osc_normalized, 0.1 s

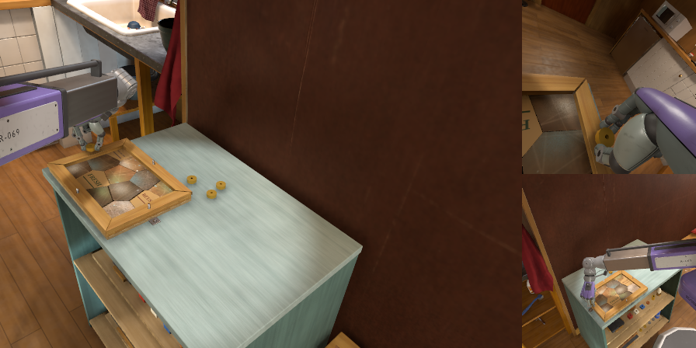R 372 566 51, 0 -1 -100, -83 56 -1, 21, tips 15 28 122, 24 63 123, 6 64 122, -8 28 64, -17 31 57. Base. Camera 252 -518 719, 46 67 -58, 86 -50 10

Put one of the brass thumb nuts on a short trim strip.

[0.002, 0.002, 0.000, -0.001, 0.003, -0.350, 0.87, 0.000, 0.000, 0.000, 0.000, 0.000, 0.000, 0.000, 0.000, 0.000, 0.000, 0.000, 0.000, 0.000, 0.000, 0.000, 0.000, 0.000, 0.000]
